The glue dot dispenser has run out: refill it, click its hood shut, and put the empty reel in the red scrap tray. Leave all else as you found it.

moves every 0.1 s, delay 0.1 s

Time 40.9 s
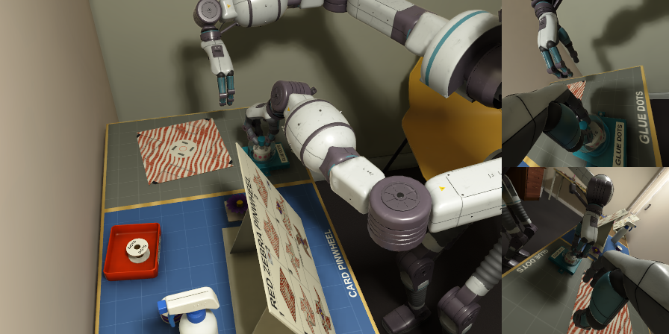C542 R480705567500600500524500403064t522516653i530601654m505600654e574644625 L512721529502600502575500434011t522457652i530426654m507426654e575666404

L500513500
L500516500
L500519499
hold
hold
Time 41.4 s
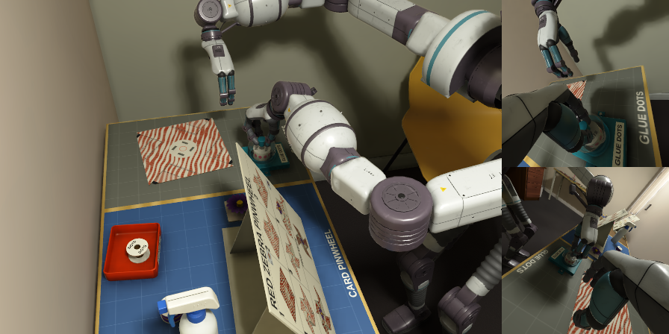C542 R481704567500600500524500403064t522516653i530601654m505600654e574644625 L512721529502600502576500435011t522457652i530426654m507426654e575667404

L500513500
L500507500
L500502500e500496499
L500498500e499494500
L500497500e500496499
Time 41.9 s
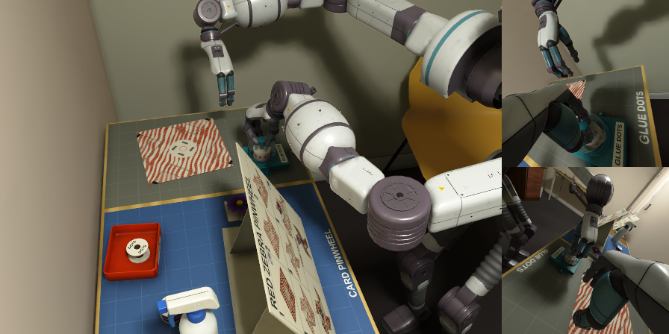C542 R480705567500600500524500403064t522516653i530601654m505600654e574644625 L512721529503600502576499435011t522458652i530426654m507426654e575666404

Le500498500
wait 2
L500498500t502479493i499513495m500506497
L500499500t500493498i500505499m500502499
Lt500501500i500499500m500499500
hold
Li500499500m500499500
Lt500500499m500499500
Lt500502500i500497500m500497500
Lt500507500i499492500m500492500
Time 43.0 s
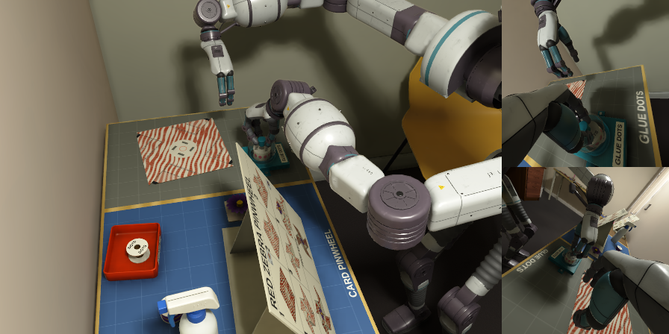C542 R480705567500600500524500403064t522516653i530601654m505600654e574644625 L512721529503600501576498435016t522460653i530424654m506424654e575666404

Lt499512500i499487500m500487500
L500499500t499513500i499487500m500487500
L500492500t500511500i500489500m500489500
L500484500t500510500i500490500m500491500
L501475499t500511500i500490500m500490500
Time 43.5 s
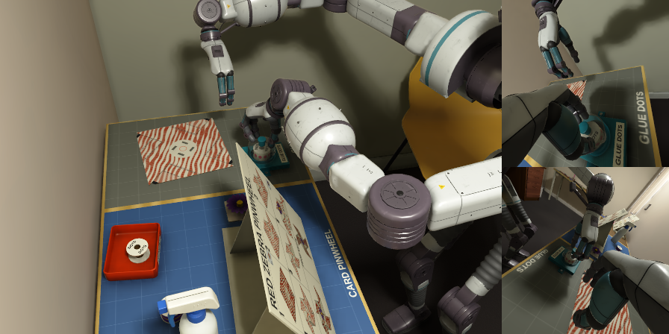C542 R480705567500600500524500403064t522516653i530601654m505600654e574644625 L511717529503600501576499435051t521477653i530406654m506406654e575664404

L502469498t500511500i500490500m500490500e499482496
L507467494t500508500m500492500e500479491
L513468489e501470485
L515474486e503466480
L515479486e504473481
